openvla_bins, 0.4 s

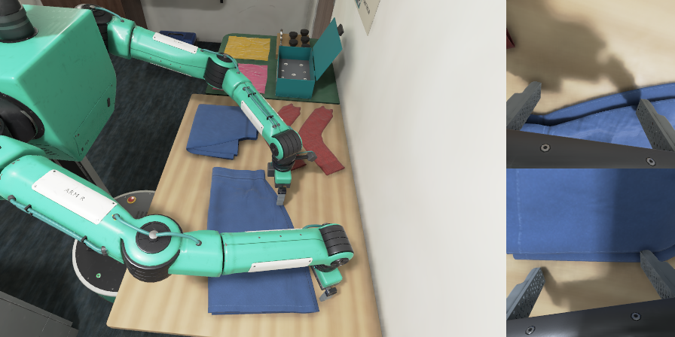R 168 298 773, -3 63 78, -32 -74 59, 109. L 88 65 953, -3 64 77, 1 77 -64, 109. Base. Camera 804, 3 -63 -77

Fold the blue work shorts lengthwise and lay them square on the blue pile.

135 113 115 127 130 131 253 134 118 110 128 128 128 252 128 128 128
